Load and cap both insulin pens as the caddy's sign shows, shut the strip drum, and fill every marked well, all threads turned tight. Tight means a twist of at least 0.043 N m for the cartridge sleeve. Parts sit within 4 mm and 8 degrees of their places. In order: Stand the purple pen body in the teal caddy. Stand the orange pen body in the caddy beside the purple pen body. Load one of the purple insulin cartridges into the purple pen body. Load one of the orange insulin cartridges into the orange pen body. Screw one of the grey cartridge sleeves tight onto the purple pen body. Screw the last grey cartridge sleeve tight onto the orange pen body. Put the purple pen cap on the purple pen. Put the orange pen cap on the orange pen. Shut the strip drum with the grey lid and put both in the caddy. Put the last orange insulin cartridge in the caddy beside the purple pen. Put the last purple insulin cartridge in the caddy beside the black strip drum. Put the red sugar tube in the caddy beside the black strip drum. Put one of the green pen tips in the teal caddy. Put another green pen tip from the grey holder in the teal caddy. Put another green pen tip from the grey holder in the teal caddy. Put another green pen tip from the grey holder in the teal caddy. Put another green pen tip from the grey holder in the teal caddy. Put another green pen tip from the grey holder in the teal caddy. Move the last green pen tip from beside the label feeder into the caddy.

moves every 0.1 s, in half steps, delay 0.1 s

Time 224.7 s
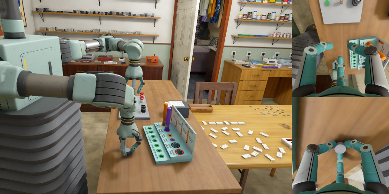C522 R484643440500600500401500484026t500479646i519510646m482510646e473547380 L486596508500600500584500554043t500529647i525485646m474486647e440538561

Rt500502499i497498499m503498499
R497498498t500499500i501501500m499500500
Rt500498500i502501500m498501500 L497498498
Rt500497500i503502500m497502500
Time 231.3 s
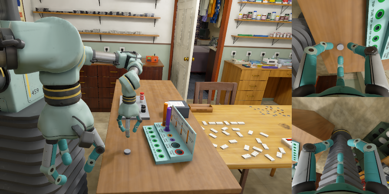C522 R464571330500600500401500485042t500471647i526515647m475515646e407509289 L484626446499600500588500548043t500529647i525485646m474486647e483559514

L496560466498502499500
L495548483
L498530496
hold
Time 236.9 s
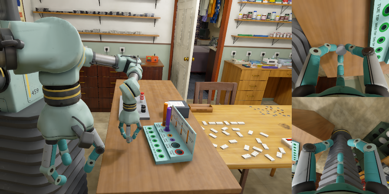C522 R464571330500600500401500485042t500471647i526515647m475515646e407509289 L486628453500600500588500547026t500522646i516490646m482490646e479558522

L520472629
L520480633
L520484636
L520486636
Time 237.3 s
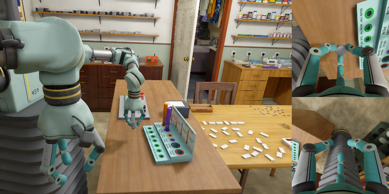C522 R464571330500600500401500485042t500471647i526515647m475515646e407509289 L489624475500600500588501547026t500522646i516490646m482490646e467551541

L521486634503500500500
L521486634
L522486633
L521486634
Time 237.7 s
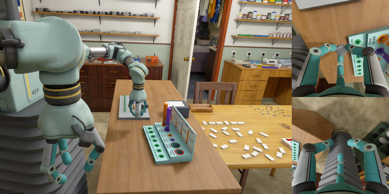C522 R464571331500600500401500485042t500471647i526515647m475515646e407509289 L494622499500600500588500547026t500522646i516490646m482490646e452547553

L521486634
L521486634
L520494629
L518502622
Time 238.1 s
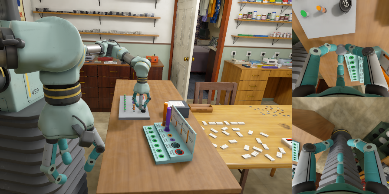C522 R464571331500600500401500485042t500471647i526515647m475515646e407509289 L498620522500600500588500547026t500522646i516490646m482490646e441545560

L515512606
L513516590
L509516566
L507516546
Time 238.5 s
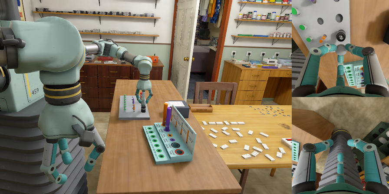C522 R464571331500600500401500485042t500471647i526515647m475515646e407509289 L500623538499600500588500547026t500522646i516490646m482490646e437545562

L501510524
hold
hold
hold
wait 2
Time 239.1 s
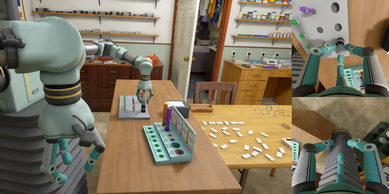C522 R464571331500600500401500485042t500471647i526515647m475515646e407509289 L501625542500600501588500547026t500522646i516490646m482490646e436546562

hold
L498496496
hold
Lt500491496i490506495m512507494
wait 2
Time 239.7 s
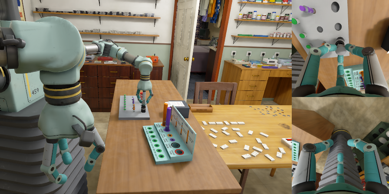C522 R464571331500600500401500485042t500471647i526515647m475515646e407509289 L501625541500600501588500547026t500522646i517490646m482490646e437546562

hold
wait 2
L490502497507500488500
L482506496514500476500
L479508494520500465500
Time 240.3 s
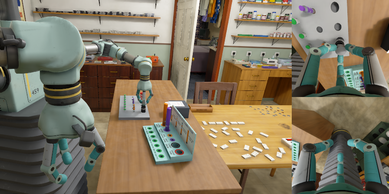C522 R465571331500600500401500485042t500471647i526515647m475515646e407509289 L500625541505600504588493547025t500522646i517490646m482490646e434545563

L482506494521500463500
L486506492521500463500
L489506491522500466500
L492508494514500476500
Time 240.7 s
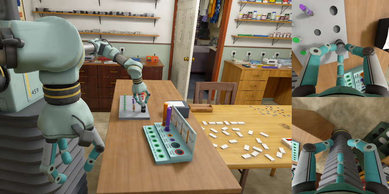C522 R464571331500600500401500485042t500471647i526515647m475515646e407509289 L498627541526595517584469544025t500522646i517490646m482490646e427545566

L495508496
L502506501
L506502505
L506498505
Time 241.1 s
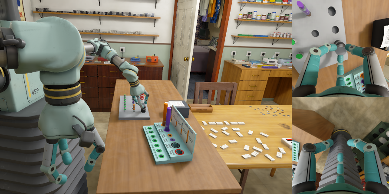C522 R464571331500600500401500485042t500471647i526515647m475515646e407509289 L499628540532593520582463543025t500522646i517490646m482490646e427545566

L503496502499500502500
L503496502493500512500
L505498504487500523500
L506500505479500532500
